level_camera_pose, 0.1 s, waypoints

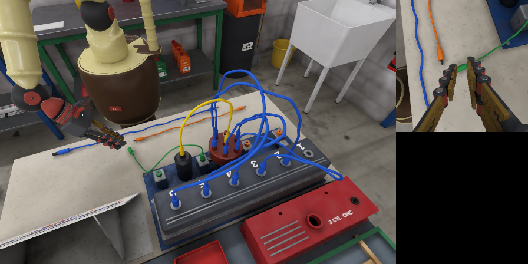R -299 578 461, 56 82 10, 18 0 -98, 19. Base. Camera 659, -2 76 65, 100 2 0
R425645365556582510518500402019 B500500500

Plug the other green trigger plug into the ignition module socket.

R426645366555584499500499400019 B501500500
